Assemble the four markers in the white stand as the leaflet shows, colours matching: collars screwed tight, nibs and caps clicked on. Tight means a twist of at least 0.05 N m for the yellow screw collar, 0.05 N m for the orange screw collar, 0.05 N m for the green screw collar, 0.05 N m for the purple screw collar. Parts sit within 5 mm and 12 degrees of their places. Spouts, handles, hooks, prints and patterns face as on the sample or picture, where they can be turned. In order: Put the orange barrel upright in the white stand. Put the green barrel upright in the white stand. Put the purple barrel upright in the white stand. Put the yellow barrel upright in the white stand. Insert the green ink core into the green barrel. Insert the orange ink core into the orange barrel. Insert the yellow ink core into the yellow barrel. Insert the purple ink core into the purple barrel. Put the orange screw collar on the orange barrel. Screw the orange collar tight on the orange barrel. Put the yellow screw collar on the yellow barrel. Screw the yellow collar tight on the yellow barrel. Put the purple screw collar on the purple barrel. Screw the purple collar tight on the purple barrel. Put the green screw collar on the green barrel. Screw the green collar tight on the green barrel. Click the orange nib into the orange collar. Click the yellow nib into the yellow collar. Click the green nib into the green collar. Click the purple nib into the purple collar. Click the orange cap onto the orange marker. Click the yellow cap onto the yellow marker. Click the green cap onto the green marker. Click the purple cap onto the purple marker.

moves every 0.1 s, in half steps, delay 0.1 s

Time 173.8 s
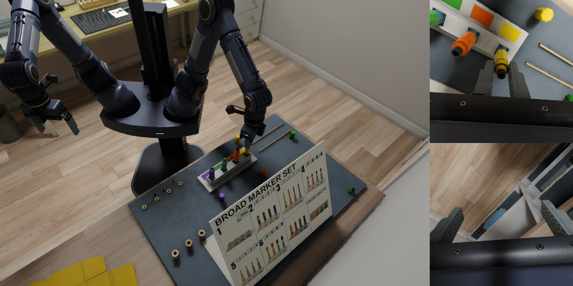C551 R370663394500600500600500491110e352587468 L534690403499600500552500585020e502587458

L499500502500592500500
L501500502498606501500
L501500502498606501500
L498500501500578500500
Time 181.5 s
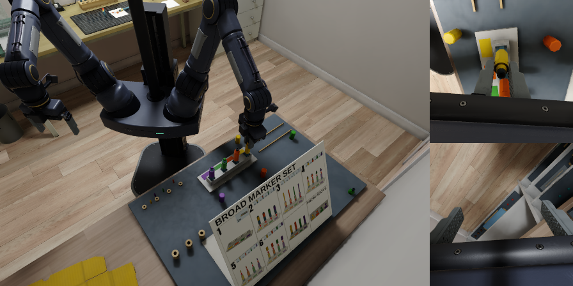C551 R369663394500600500600500491110e352587468 L534690403500600501539501408020e504588460

L500500500499542498500
L500500500499540498500
L501498502500488500500
hold
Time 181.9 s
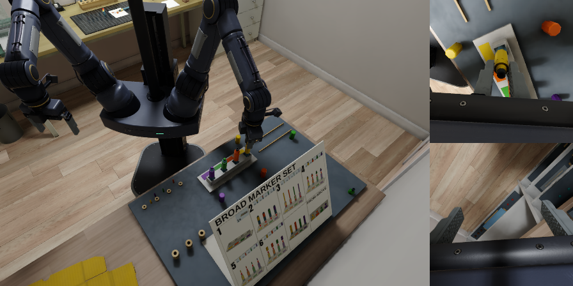C551 R369663394500600500600500491110e352587468 L534690403500600501523501403020e504588460

hold
L499500502498500501500
hold
L499498502500504500500
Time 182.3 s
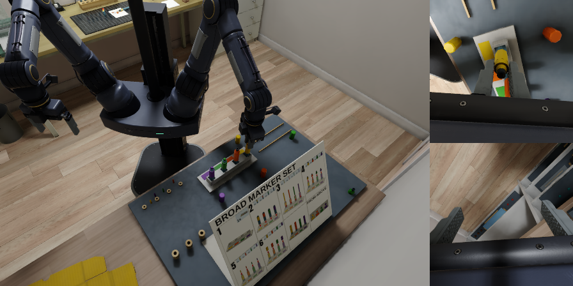C551 R369663394500600500600500491110e352587468 L534690403500600500530500404020e504588460

L499498502500516500500
L498500501500522500500
hold
hold
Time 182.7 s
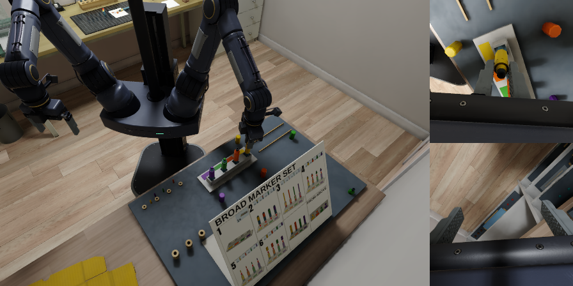C551 R369663394500600500600500491110e352587468 L534690403500600501519501402020e504588460

L501498502500508500500
L501498502500516500500
hold
L499498502498504501500
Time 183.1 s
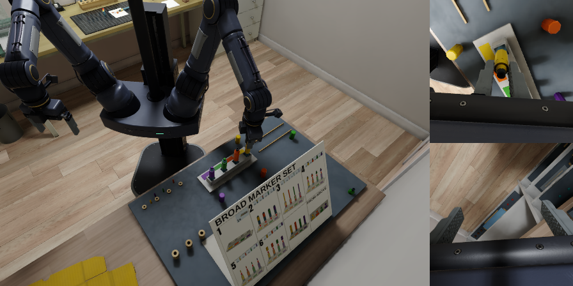C551 R369663394500600500600500491110e352587468 L534690403500600501512501401020e504588460

hold
hold
hold
hold
L501498502500508500500
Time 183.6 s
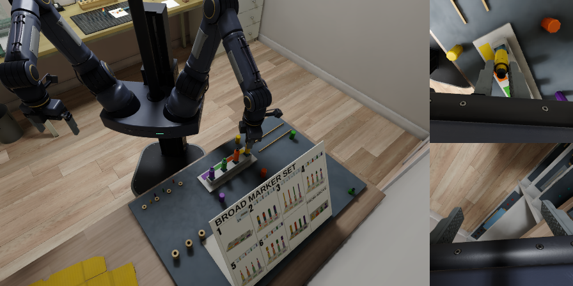C551 R369663394500600500600500491110e352587468 L534690403500600500512500401020e504588461

L501498502500514500500
L501498502500512500500
hold
hold
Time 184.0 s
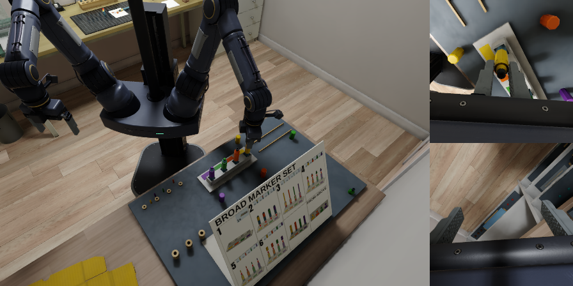C551 R369663394500600500600500491110e352587468 L534690403500600501505501400020e504588460

L499500502500500500511
hold
hold
hold
L501494502
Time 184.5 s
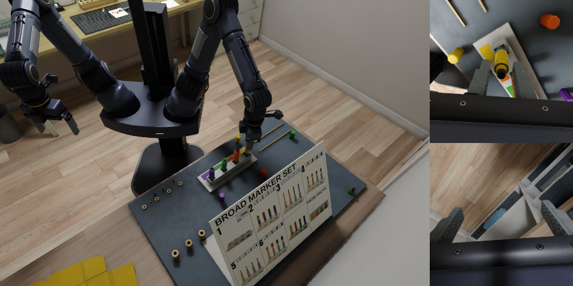C551 R370663394500600500600500491110e352587468 L534690403500600501505501400031e504588460

L501474502
L504454499498498501500
L527452492497480505500
L554464484498460509500
